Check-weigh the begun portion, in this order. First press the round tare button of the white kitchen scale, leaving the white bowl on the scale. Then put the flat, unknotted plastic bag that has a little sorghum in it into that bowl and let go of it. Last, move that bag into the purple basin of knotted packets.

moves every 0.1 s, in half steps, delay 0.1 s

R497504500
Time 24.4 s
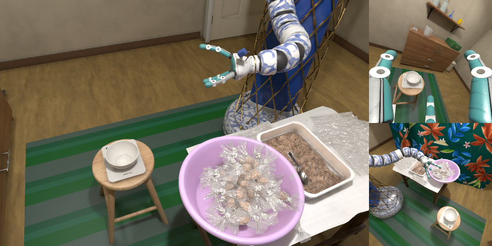C544 R518634455401516495495503600142t500418647i571541647m429541647e605628523

hold
Re510496498
hold
Re518488495
R497504500
Re519486496
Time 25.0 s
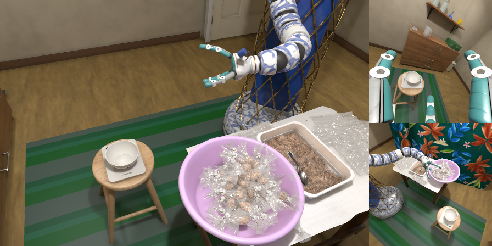C544 R518634456401516495495503600142t500418647i571541647m429541647e606627523

hold
Re518484495
hold
Re517482496
hold
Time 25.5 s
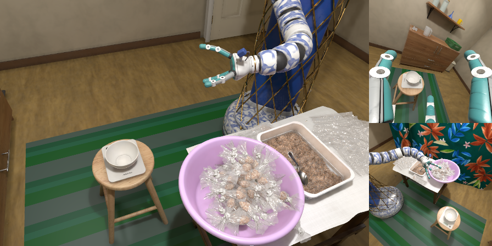C544 R518634456401516495495503600142t500418647i571541647m429541647e610624522

Re514480495
hold
Re509480496
hold
Re508482497
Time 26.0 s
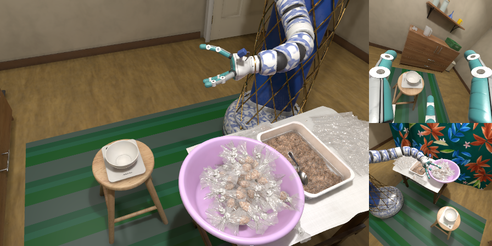C544 R518635456401516495495503600142t500418647i571541647m429541647e612621521

Re507476495
hold
hold
Re503484498
hold
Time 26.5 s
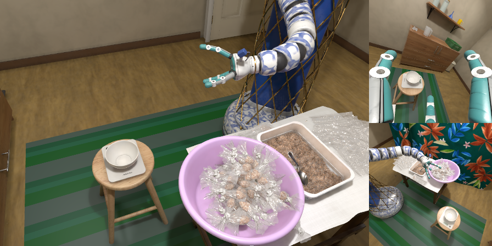C544 R518635455401516495495503600142t500418647i571541647m429541647e613617520

R497504500e503476498
Re503478498
hold
Re500482497
hold
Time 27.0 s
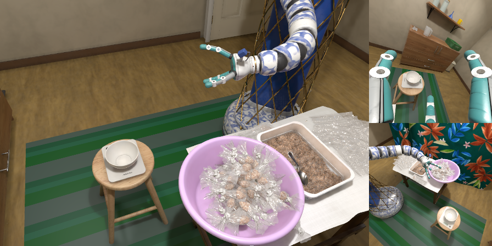C544 R519635455401516495495503600142t500418647i571541647m429541647e613614519

Re498480497
hold
R494502499t500503500i497498500m503498500
R478498496501494502500t500505500i496498500m504498500
R452490495502486503500i496498500m504498500
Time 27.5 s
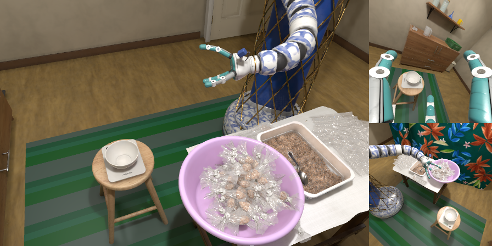C544 R518634455401516495495503600142t500420647i569540647m431540647e613611519

R419480493506476508500t500504500i496498500m504498500
R397472489509468509500t500503500i496498500m504498500
R379468492511462512500t500503500i497498500m503498500
R376466494514460512500t500503500i497498500m503498500
R376468501515458511500t500503500i497498500m503498500
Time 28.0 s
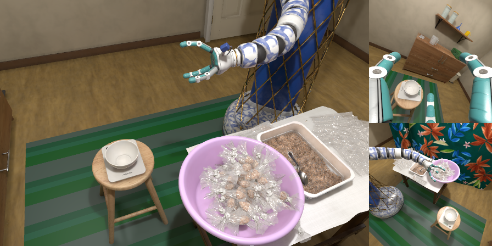C544 R499629453403511477477497597130t500426647i563536647m437536647e607613522

R384476501517458510500t500503500i497498500m503498500
R391484505519458509500t500503500i497498500m503498500
R400490507520462508500t500503500i497498500m503498500
R404494513519464506500t500503500i497498500m503498500
R412500513520466503500t500503500i497498500m503498500e420466505
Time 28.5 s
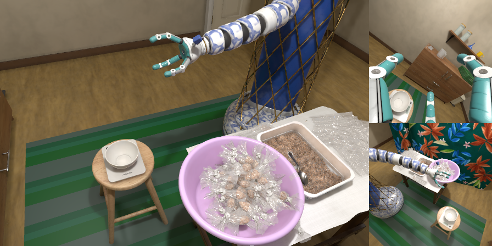C544 R478624453411509455454484587120t500431647i558534647m442534647e593612525

R413506515520466503500t500503500i497498500m503498500e413470508
R412514518523466501500t500503500i497498500m503498500e405470511
R408520523524466500500t500498500i497498500m503498500e392478517
R407524528526468499500i496498500m504498500e386492526
R407530534527468496500e380506538
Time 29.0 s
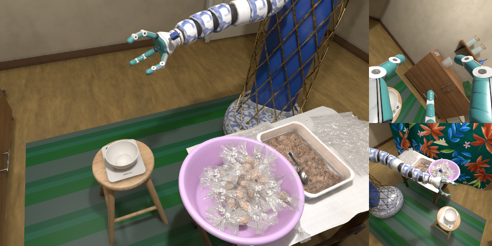C544 R458624457425516436435469569110t500434647i553530647m447530647e574606527

R406536540530470494500i496498500m504498500e369510543
R400542549531468493500i496498500m504498500e357510554
R394542558533470491500i496498500m504498500
R395548566534470489500i496498500m504498500
R397546572532474487500i496498500m504498500
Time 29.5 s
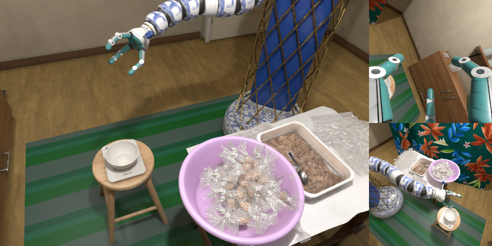C544 R438632465440533427421459546103t500432647i548528647m452528647e546608536

R402546579532476487500i496498500m504498500
R408546582530478486500i496498500m504498500
R421542575527480486500i496497500m504497500
R433536569524484488500i496497500m504497500
R449526553518488490500i496497500m504497500
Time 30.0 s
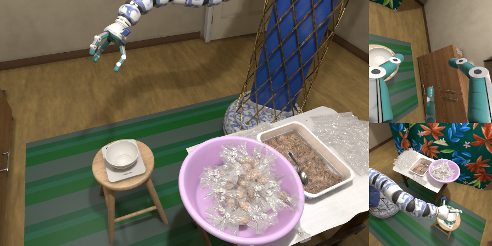C544 R419641481455553428412458524094t500432647i542524647m458524647e516606552

R465522537513492494500i496498500m504498500
R476510522i496498500m504498500
R490508510505498497500i495498500m505498500
Ri495497500m505497500
Ri495497500m505497500
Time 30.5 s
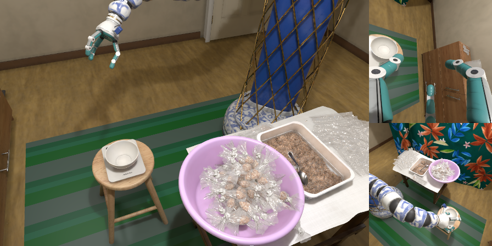C544 R414644488460560430410460517085t500432647i536521647m464521647e504603559

Ri495497500m505497500
Ri495497500m505497500
Ri495497500m505497500
R498506497i495497500m505497500
R498508497i495497500m505497500
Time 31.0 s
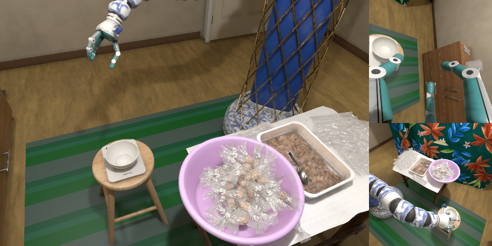C544 R414644488461560431410460516074t500432647i529517647m471517647e504602559

R498508497i495497500m505497500
Ri495497500m505497500
Ri495497500m505497500
Ri495497500m505497500
Ri495497500m505497500
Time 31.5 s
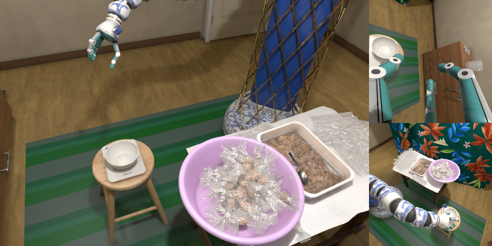C544 R414645487461560431410460516064t500432647i522513647m478513647e504602559

Ri495497500m505497500
Ri495497500m505497500
R499506498i495497500m505497500
R499508498i495497500m505497500
R499514498i494497499m506497499
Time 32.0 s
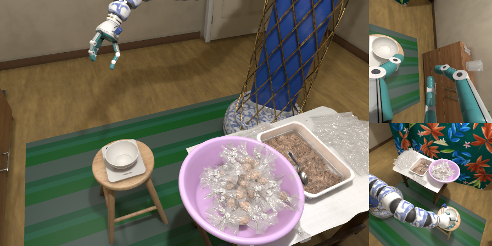C544 R414645487461560431410460516051t500432647i514508647m486508647e504602559

R499524498i494497499m506497499e501516502
R499534498i495497500m505497500e500528500
R497542500i496497500m504497500
R497548500i496497500m504497500e500542503
R496556498t500512500i496498498m504498498e500550503
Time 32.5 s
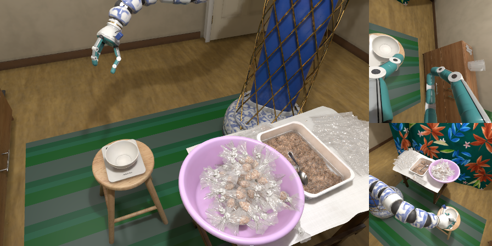C544 R414650487461561431410460516041t500432647i507504647m493504647e504606559

R497566500t500521499i487493491m513493491e501562502
R497564500t500511499i497499499m503499499e501562502
R497562500t500505500e501560502
R497562500t500505500e501558502
R499560498e500558500
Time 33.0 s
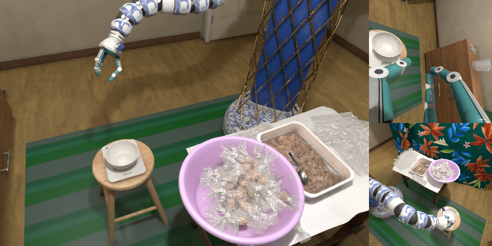C544 R414663487461560431410460516028t500448647i507502647m493502647e503618560

R499562498t500505500e501558502
R499562498t500505500e500558500
R499562498t500505500e501558502
R497562500t500505500e501558502
R497562500t500505500e501558502
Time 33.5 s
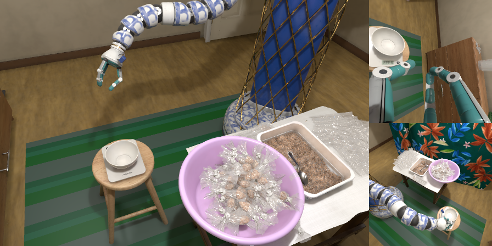C544 R414675487461560431410460516022t500457646i507502647m493502647e503630560

R499562498t500505500e500560500
R499562498t500505500e500558500
R499562498t500505500e501558502
R497564500t500505500e501558502
R499564498t500505500e501560502
